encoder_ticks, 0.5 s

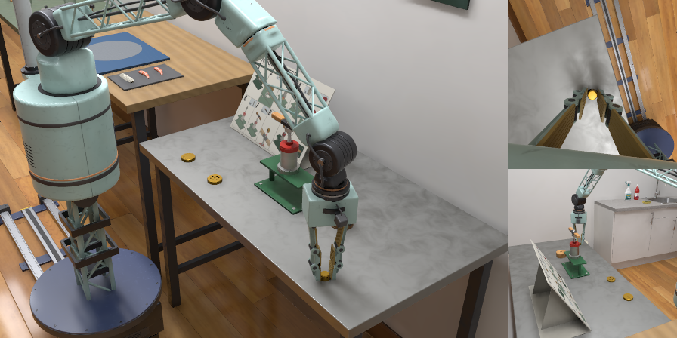R joints 72 68 70 0 42 -135, 332 -919 29, 0 0 -100, -89 45 0, 27. Torso joints 233. Camera -496 -1828 1030, 48 72 -50, 83 -56 -1
2865,2818,2846,2046,2529,513,27,233

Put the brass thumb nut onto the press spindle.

2863,2787,2876,2045,2520,510,8,233
